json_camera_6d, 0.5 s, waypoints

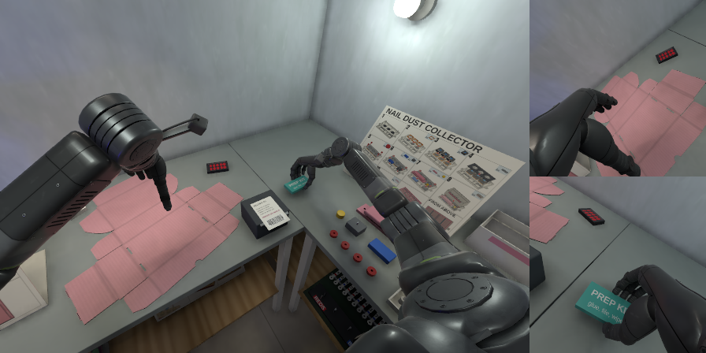R 132 17 854, -24 80 55, -62 -56 55, 45, tips 15 13 124, 21 73 125, 4 72 125, -13 72 122, -28 69 109. L -228 24 489, -2 75 66, 53 56 -63, 96, tips 15 12 123, 21 -106 124, 4 -106 125, -13 -107 122, -28 -104 102. Base. Head -32 39. Camera 1393, 2 -75 -66
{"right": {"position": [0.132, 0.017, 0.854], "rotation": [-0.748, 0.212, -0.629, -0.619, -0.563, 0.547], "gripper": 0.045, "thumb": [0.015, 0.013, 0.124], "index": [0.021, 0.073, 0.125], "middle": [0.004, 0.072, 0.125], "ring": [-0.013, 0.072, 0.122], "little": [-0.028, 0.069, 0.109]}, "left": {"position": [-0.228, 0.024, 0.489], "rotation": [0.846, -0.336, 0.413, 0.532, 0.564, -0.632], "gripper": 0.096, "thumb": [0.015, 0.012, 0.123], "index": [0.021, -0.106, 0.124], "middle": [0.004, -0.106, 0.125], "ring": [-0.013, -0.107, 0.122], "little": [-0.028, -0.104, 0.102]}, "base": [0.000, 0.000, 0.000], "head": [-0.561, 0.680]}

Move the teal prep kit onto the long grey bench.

{"right": {"position": [0.131, 0.036, 0.869], "rotation": [-0.747, 0.211, -0.630, -0.619, -0.566, 0.544], "gripper": 0.031, "thumb": [0.015, 0.027, 0.123], "index": [0.021, 0.067, 0.124], "middle": [0.004, 0.069, 0.124], "ring": [-0.013, 0.069, 0.121], "little": [-0.028, 0.069, 0.109]}, "left": {"position": [-0.228, 0.024, 0.489], "rotation": [0.846, -0.336, 0.413, 0.532, 0.564, -0.632], "gripper": 0.096, "thumb": [0.015, 0.012, 0.123], "index": [0.021, -0.106, 0.124], "middle": [0.004, -0.106, 0.125], "ring": [-0.013, -0.107, 0.122], "little": [-0.028, -0.104, 0.102]}, "base": [0.000, 0.000, 0.000], "head": [-0.561, 0.680]}
